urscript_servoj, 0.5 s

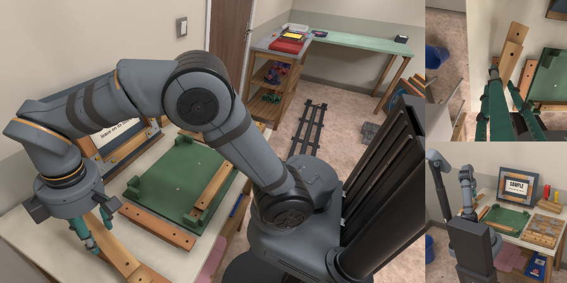R joints -71 40 31 85 -21 75 -40, 461 354 78, 1 1 -100, 75 -66 0, 52. Torso joints 699. Base. Camera 124 487 582, 32 -72 -62, -89 -46 7
servoj([-1.2346, 0.7047, 0.5366, 1.4874, -0.3611, 1.3060, -0.6914])
rq_move(152)
set_torso([0.699])
set_base([0.000, 0.000, 0.0000])

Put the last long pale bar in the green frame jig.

servoj([-1.2057, 1.0403, 0.4390, 1.6412, -0.3417, 1.2522, -0.4407])
rq_move(163)
set_torso([0.701])
set_base([0.000, 0.000, 0.0001])
